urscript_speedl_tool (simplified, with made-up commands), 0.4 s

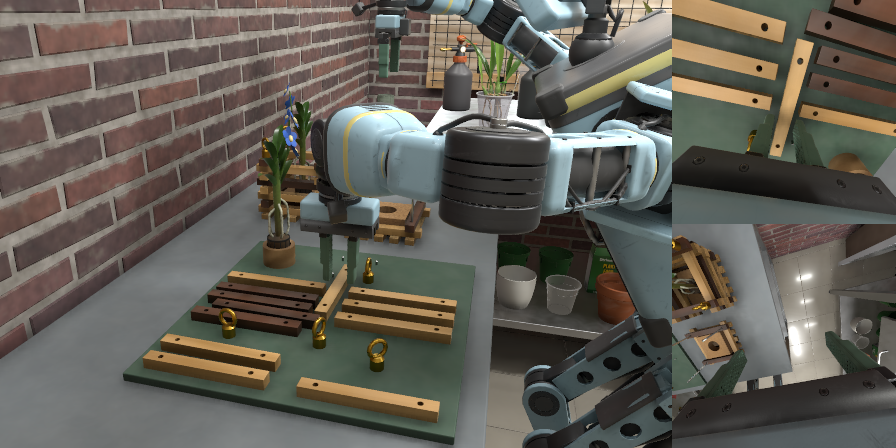R 125 146 1373, 0 100 0, 29 0 96, 110. L 6 392 792, 0 100 0, -96 0 28, 28. Base. Camera 433, 0 36 93, 100 0 0

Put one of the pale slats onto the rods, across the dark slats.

right: speedl(in_tool([0.000, 0.000, 0.000, 0.00, 0.00, 0.00]), a=5)
right: rq_move(0)
left: speedl(in_tool([0.001, -0.001, 0.025, 0.00, 0.00, 0.00]), a=5)
left: rq_move(191)
set_base([0.000, 0.000, 0.000])
